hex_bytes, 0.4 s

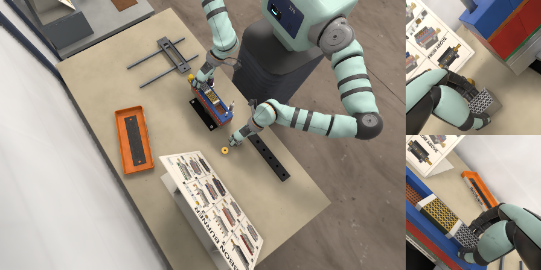R 23 808 474, 2 100 -1, -82 1 -57, 27, tips 12 19 105, 17 59 105, 3 59 105. L 163 911 286, 0 100 1, 81 0 59, 30, tips 13 -18 105, 18 -60 105, 3 -61 105. Base. Camera 940, 2 95 32, 100 -2 0

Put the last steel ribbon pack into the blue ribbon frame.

80080080080080080073B7FE7858028028907FF7FF8937FE800800800800800800DBA8017F680A7FF80C80280D826801800800800
